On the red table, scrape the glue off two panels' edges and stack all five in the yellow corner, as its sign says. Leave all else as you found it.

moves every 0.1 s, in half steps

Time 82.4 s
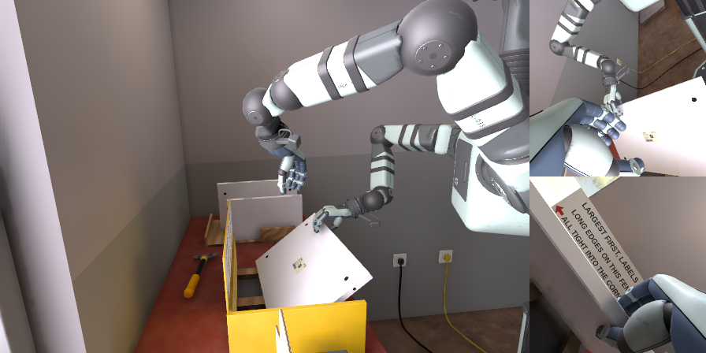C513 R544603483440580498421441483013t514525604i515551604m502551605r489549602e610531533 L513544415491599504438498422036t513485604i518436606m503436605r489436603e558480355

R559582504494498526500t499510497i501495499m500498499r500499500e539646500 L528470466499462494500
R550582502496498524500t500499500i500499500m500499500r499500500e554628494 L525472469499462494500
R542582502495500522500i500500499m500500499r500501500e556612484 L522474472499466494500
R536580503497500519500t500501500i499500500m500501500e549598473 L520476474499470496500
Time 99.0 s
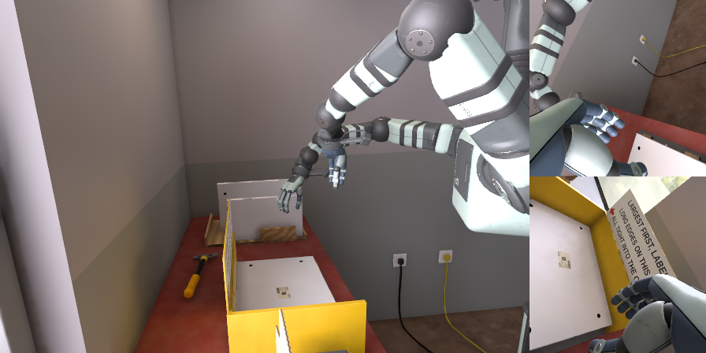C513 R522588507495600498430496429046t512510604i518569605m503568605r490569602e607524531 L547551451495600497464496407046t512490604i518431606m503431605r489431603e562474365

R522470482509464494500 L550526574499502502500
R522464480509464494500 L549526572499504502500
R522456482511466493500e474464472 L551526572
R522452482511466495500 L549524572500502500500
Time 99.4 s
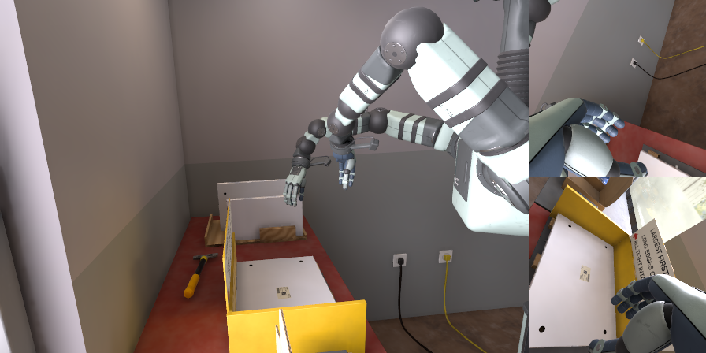C513 R527579503499600505451504413046t512510604i518569605m503568605r490569602e603516526 L558557468494600496462494408046t512490604i518431606m503431605r489431603e562475382

R520446480511464495500 L550526574498502500500e501524578
R522444482511464495500 L550526574
R520448482509468496500 L546524567500502500500
R519460485509476496500 L538518552
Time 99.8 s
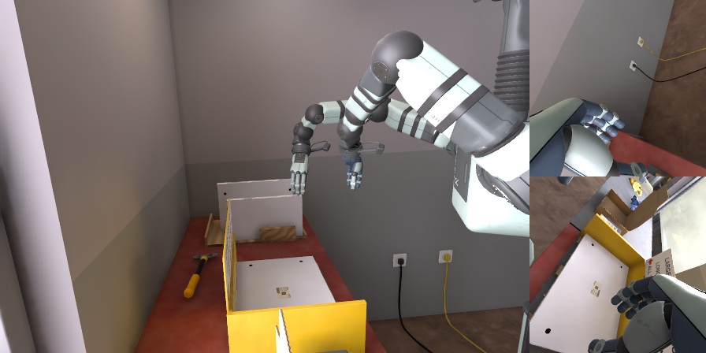C513 R531568501500599512475512404046t512510604i518569605m503568605r490569602e600505519 L567562484494600495461493408046t512490604i518431606m503431605r489431603e564480398

R514472488506484499500 L527512532500502500500
R506486492502492500500 L511504512
hold
hold
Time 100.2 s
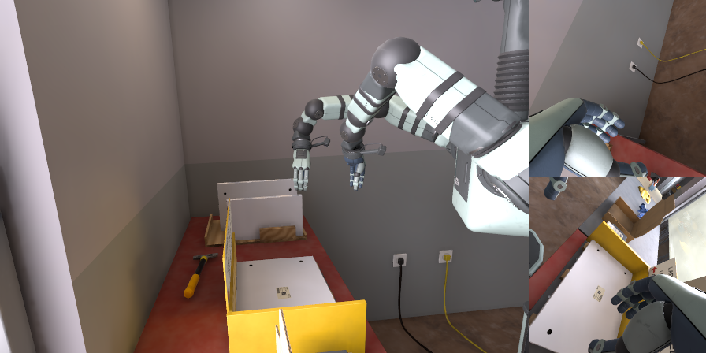C513 R532566500500599514480514403046t512510604i518569605m503568605r490569602e599501516 L570564487494600495460493409046t512490604i518431606m503431605r489431603e565482404

hold
hold
hold
R503500495 L499496494
hold
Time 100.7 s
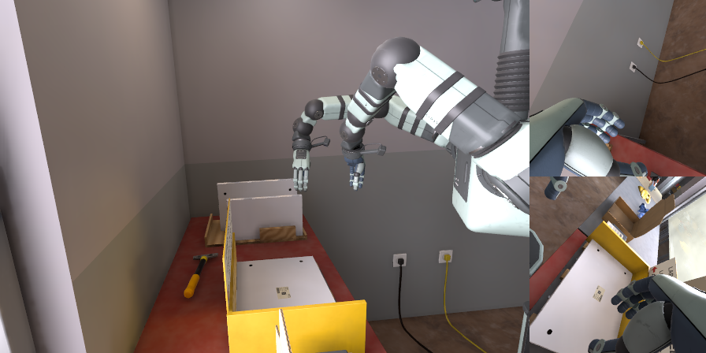C513 R532566500500599514480513403046t512510604i518569605m503568605r490569602e599502516 L569563487494600495460493409046t512490604i518431606m503431605r489431603e565482403

R503498495
hold
hold
hold
B501497501
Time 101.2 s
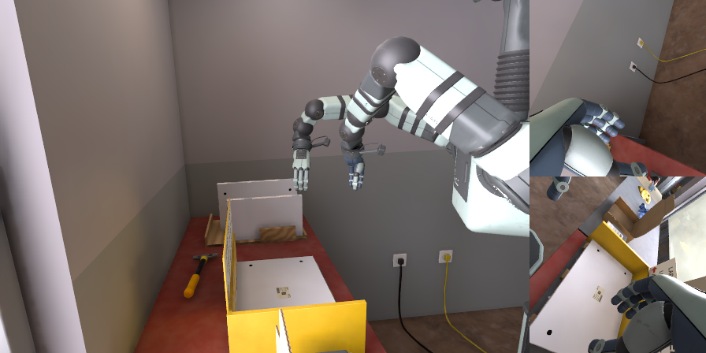C513 R532566500500599514480513403046t512510604i518569605m503568605r490569602e599502516 L569563487494600495460493409046t512490604i518431606m503431605r489431603e565482403

B504491504
L502500500 B507485506
B510479508
B512473511
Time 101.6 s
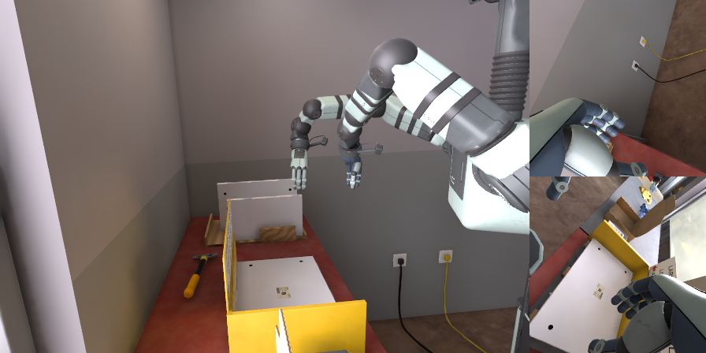C513 R530566503500599514481514403046t512510604i518569605m503568605r490569602e597502522 L568563491494600495462493408046t512490604i518431606m503431605r489431603e565482408

B515468514
B518463515
B520458517
B522454519
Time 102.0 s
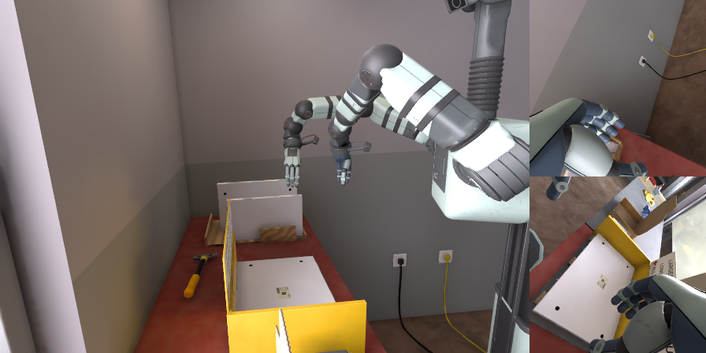C513 R525566516500599514486514402046t512510604i518569605m503568605r490569602e591502537 L563563505494600495466493406046t512490604i518431606m503431605r489431603e564482422

B523451521
R502500500 B525447522
B527444523
B528441524
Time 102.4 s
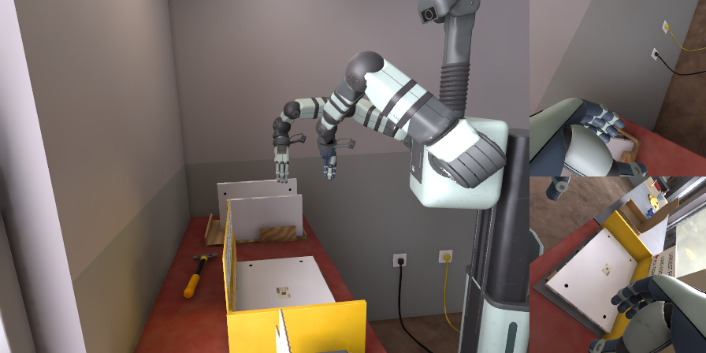C513 R516566533499599514493514401046t512510604i518569605m503568605r490569602e581502559 L555563525494600494472493404046t512490604i518431606m503431605r489431603e561482442

B529439525
B530439526
B530438526
B530438526
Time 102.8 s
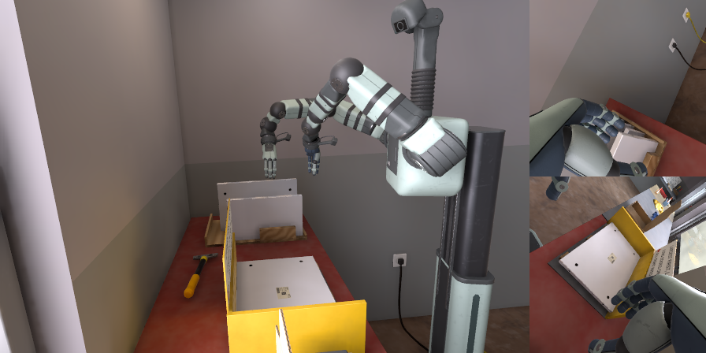C513 R504566553498599513500513401046t512510604i518569605m503568605r490569602e567502583 L544564548495600494480493402046t512490604i518431606m503431605r489431603e557482465

B529439525
B528441524
B528441524
B527443524
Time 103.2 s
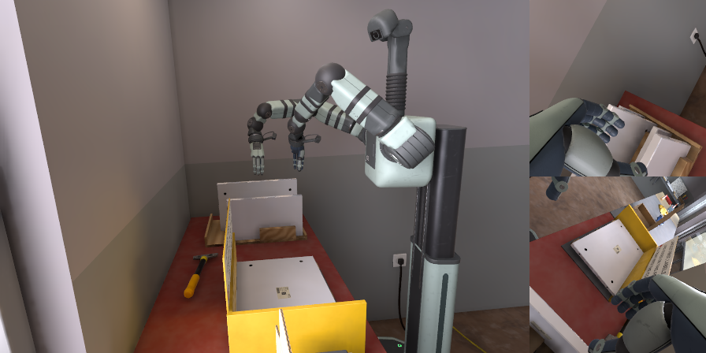C513 R492566571497599513508513401046t512510604i518569605m503568605r490569602e552502606 L531563569495600493487493401046t512490604i518431606m503431605r489431603e551482487

B526447522
B524451521
B522455519
B519459517
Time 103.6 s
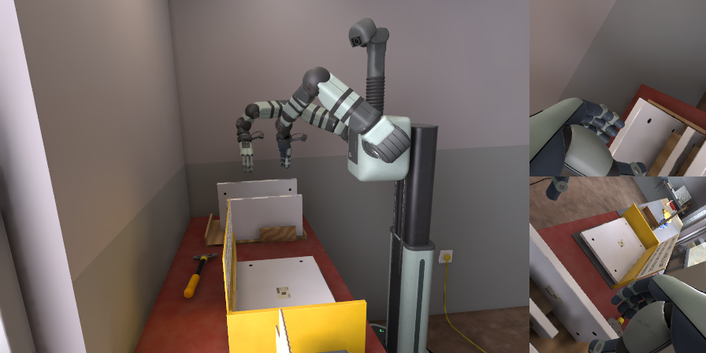C513 R480566585496599513514513402046t512510604i518569605m503568605r490569602e538502623 L519564586496600493494493400046t512490604i518431606m503431605r489431603e544482505

B517463515
B514468513
B512474511
B509480508
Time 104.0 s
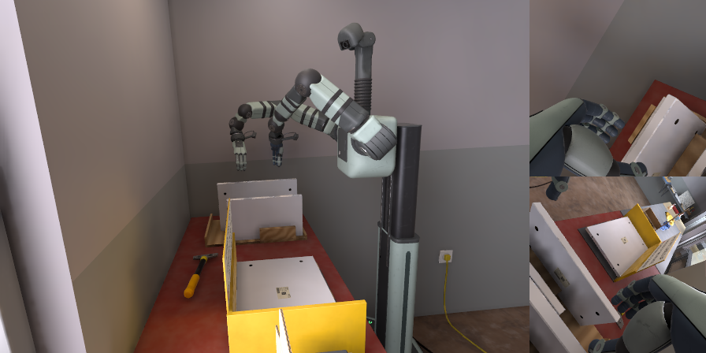C513 R472566594495599513518513403046t512510604i518569605m503568605r490569602e528502635 L512564596496600493498493400046t512490604i518431606m503431605r489431603e539482517

B507486506
B504492504
hold
hold
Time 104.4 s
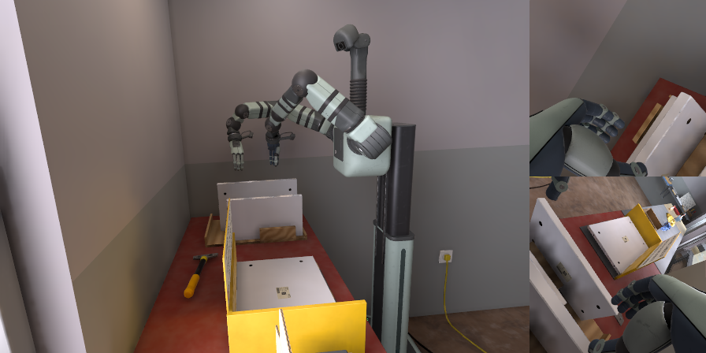C513 R469566596495599513519513403046t512510604i518569605m503568605r490569602e525502638 L509564599496600493499493400046t512490604i518431606m503431605r489431603e538482520

hold
hold
hold
hold
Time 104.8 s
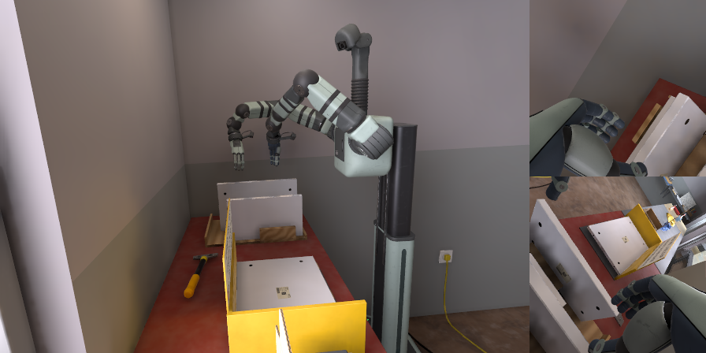C513 R470566596495599513519514403046t512510604i518569605m503568605r490569602e525502638 L509563598496600493499493400046t512490604i518431606m503431605r489431603e538482520

hold
hold
hold
hold
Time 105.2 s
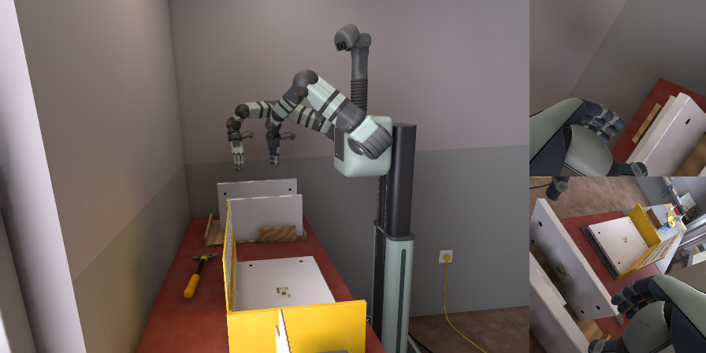C513 R470566596495599513519514403046t512510604i518569605m503568605r490569602e525502638 L509563598496600493499493400046t512490604i518431606m503431605r489431603e538482520

R499526504t501503500i500497500m500497500r500497500 L499526504t500497500i500503500m500503500r500503500
R494554510t501506500m500499500 L494554510t500494500m500501500
R492568510t501514498i500493499m500496499 L492568510t501486498i499507499m500504499
R492568508502502501500t500501500i500499500m500499500 L494568510t500499500i500501500m500501500
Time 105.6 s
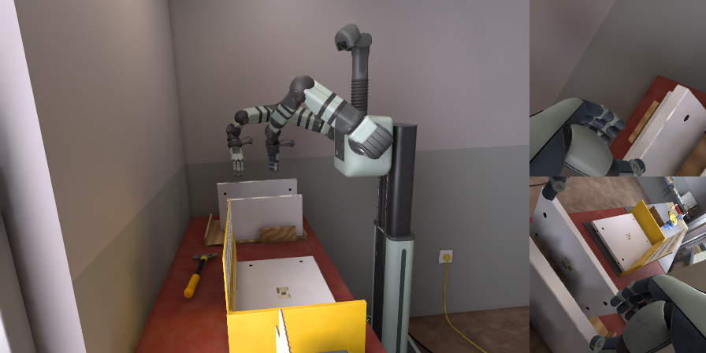C513 R468575598495599513519513403037t513516604i518565605m503566605r490567602e523507639 L508573600496600493499493400037t513484604i518435605m503433605r489434603e534487524

R499564502 L499564504m500501500
R504556499 L504556499i500498500
R505550497 L505550497
R503544497 L505544497
